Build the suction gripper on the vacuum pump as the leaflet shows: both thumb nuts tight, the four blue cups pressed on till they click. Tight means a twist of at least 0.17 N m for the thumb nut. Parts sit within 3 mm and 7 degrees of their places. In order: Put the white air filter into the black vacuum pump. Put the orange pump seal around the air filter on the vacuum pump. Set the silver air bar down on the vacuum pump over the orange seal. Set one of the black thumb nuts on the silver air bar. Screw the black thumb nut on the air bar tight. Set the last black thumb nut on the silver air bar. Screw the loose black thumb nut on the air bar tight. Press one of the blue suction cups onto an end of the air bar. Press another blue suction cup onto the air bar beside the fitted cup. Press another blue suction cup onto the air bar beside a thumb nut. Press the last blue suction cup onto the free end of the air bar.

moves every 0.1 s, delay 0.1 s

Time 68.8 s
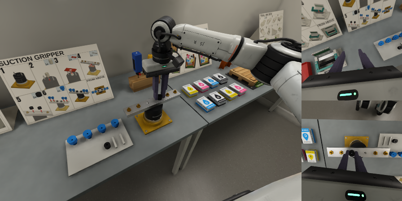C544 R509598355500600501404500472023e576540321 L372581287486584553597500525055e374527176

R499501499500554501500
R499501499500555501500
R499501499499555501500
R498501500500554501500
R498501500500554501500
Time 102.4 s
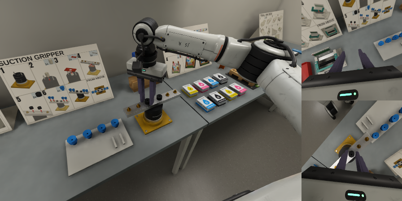C544 R497597348500600499405500530030e567539322 L372581287486584553597500525055e374527176

R500500500500446500500
R500500500500446500500
R500500500500445500500
R500500500500454500500
R500500500500476500500
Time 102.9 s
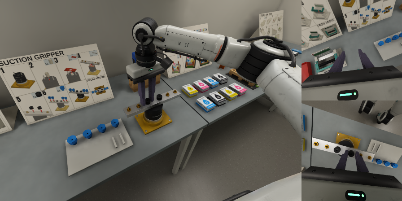C544 R497597348500600499426499433030e566539322 L372581287486584553597500525055e374527176

hold
hold
R500500500501500500486
hold
hold
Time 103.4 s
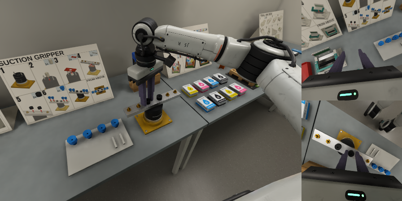C544 R497597348500600499435500424030e566539322 L372581287486584553597500525055e374527176

hold
R498500499499500501500
hold
R499500499499501501492
R499500499500519500500
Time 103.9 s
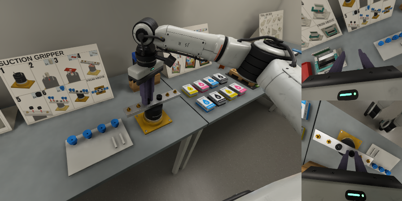C544 R497597348500600499435500424022e567539322 L372581287486584553597500525055e374527176

R498500499500541500500
R498500499499552500500e500498501
R498500499499554501500
R499500499500555500500
R499500499500555500500
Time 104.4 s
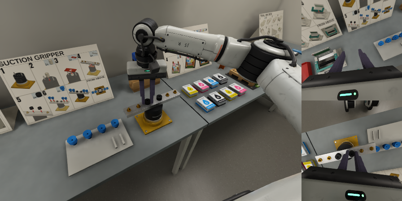C544 R497598348500600499400500497022e567539322 L372582287486584553597500525055e374527176

R499500499500555500500
R499500499499555500500
R499500499499554500500
R499500499499554500500
R499500499499555500500
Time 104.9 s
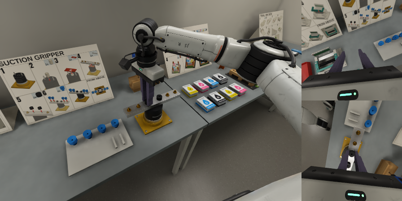C544 R497598348500600500447500585022e567539322 L372582287486584553597500525055e374527176

R499500499499555500500
R499500499499554500500
R499500499499554500500e501498500
R499500499499555500500
R499500499499555500500
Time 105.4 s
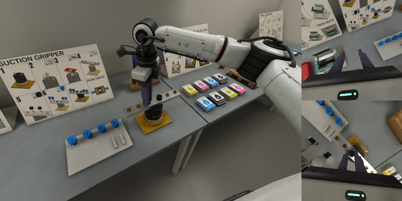C544 R497598348500600500547500588022e567539322 L372582287486584553597500525055e374527176

R499500499499554500500
R499500499500554500500
R499500499500555500500
R499500499499555500500
R499500499499554500500
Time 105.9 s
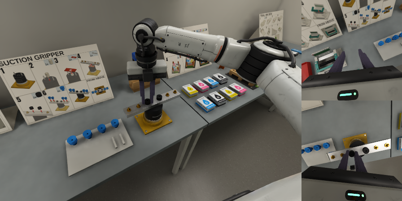C544 R497598348500600500600500503022e567539322 L372581287486584553597500525055e374527176

R499500499499554500500
R499500499499554500500
R499500499499555500500e500497501
R498500499499555500500
R498500499499553500500
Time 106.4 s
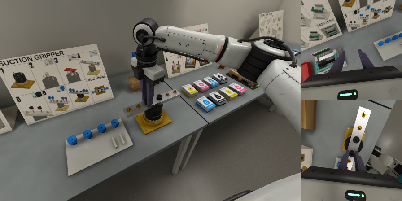C544 R497597348500600500553500415022e567539322 L372581287486584553597500525055e374527176

R498500499499535500500
R498500499499513500500
hold
hold
R500500500500500500500
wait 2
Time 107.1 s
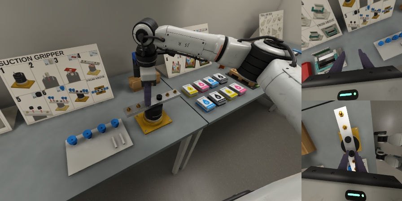C544 R497597348500600500513500401022e567539322 L372581287486584553597500525055e374527176

hold
R499500500500500500510
R499500500500500500508
hold
R500500500
R501500500500494500500
R500500499500474501500
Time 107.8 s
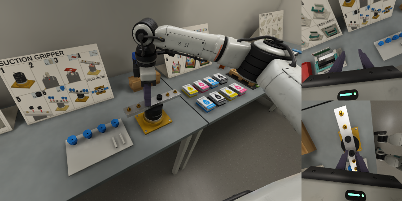C544 R497597348500600500514500401030e567539322 L372581287486584553597500525055e374527176

R499500499500455501500
R499500500500447500500
R500500500500446500500
R500500500500446500500
R500500500501445500500
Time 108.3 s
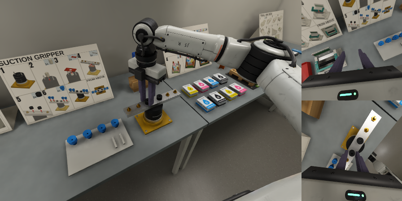C544 R497597348500600499585500448030e567539322 L372581287486584553597500525055e374527176

R500500500501445501500
R500500500500446501500
R500500500500446500500
R500500500501446500500
R500500500501445500500
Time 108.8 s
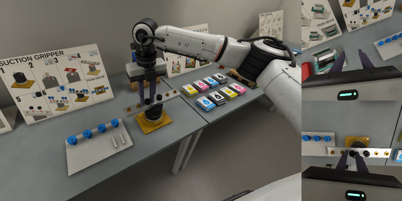C544 R496597348500600499588501548030e567539322 L372581287486584553597500525055e374527176

R500500500500445500500
R500500500500446500500
R500500500500446501500
R500500500500446501500
R500500500500445500500
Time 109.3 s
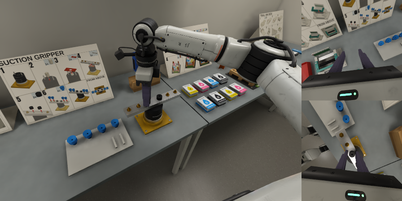C544 R497597348499600499503501600030e567539322 L372581287486584553597500525055e374527176

R500500500500445500500
R500500500500446500500
R500500500500446500500
R500500500500446500500
R500500500500445501500
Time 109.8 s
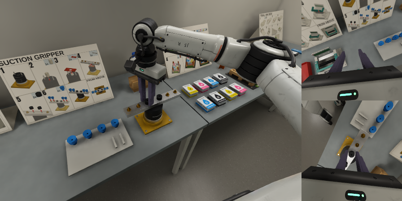C544 R496597348500600499415501552030e566539322 L372581287486584553597500525055e374527176

R500500500501445501500
R500500500501446500500
R500500500500446500500
R500500500500446500500
R500500500500451500500
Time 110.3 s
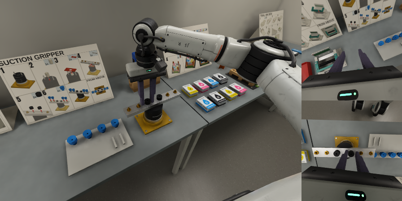C544 R496597348500600499412499453030e567539322 L372581287486584553597500525055e374527176

R500500500500471500500
R500500500500490500500
hold
hold
R500500501500501500486
hold
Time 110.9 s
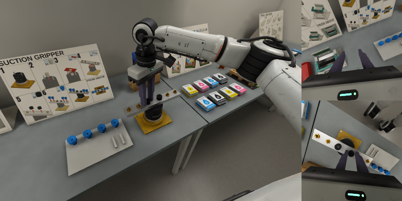C544 R496597348500600499435499424030e566539322 L372581287486584553597500525055e374527176

R500500500
hold
hold
hold
R499500498500505500492
